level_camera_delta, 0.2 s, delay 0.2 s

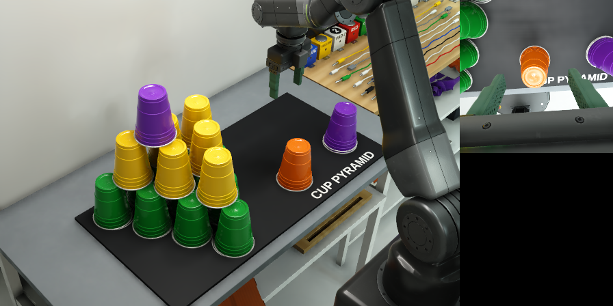R 159 873 1284, 0 100 -1, 71 1 71, 79. Base. Camera 1143, 1 65 76, 100 -2 0

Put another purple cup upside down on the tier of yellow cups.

R579545543500500500500
